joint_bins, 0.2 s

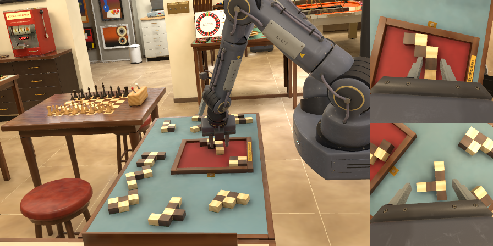R joints 18 36 -13 107 45 25 66, 481 -308 59, 36 33 -87, 69 -73 0, 97. L joints -28 58 -9 105 60 18 62, 427 -79 33, 6 -50 -86, -99 -12 0, 41. Torso joints 540. Base. Camera 325 1136 550, 17 -93 -33, -99 -14 -10

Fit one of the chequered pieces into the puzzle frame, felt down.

128 128 128 128 128 128 128 225 128 128 128 128 128 128 128 54 128 128 128 128
